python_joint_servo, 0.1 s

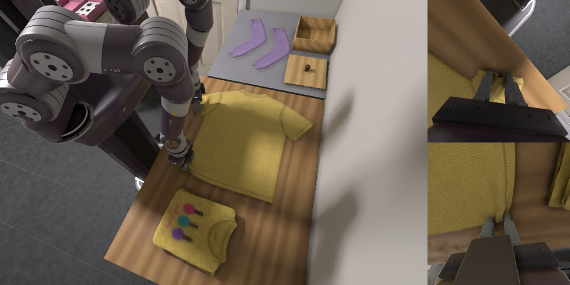R joints -22 56 32 110 1 -18 21, 282 -99 14, -1 -1 -100, 0 -100 1, 25. L joints -1 33 73 96 0 -23 35, 219 187 15, 0 0 -100, -56 83 0, 30. Torso joints 823. Base. Camera 534 -334 728, -22 44 -87, 94 33 -7
right.servo_j([-0.390, 0.980, 0.555, 1.923, 0.021, -0.308, 0.367])
right.gripper.move(0.025)
left.servo_j([-0.019, 0.582, 1.272, 1.683, 0.008, -0.399, 0.608])
left.gripper.move(0.030)
torso.move(0.823)
base.move(0.000, 0.000, 0.000)

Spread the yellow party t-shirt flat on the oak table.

right.servo_j([-0.404, 0.986, 0.554, 1.915, 0.024, -0.307, 0.378])
right.gripper.move(0.019)
left.servo_j([-0.016, 0.587, 1.273, 1.679, 0.007, -0.400, 0.606])
left.gripper.move(0.020)
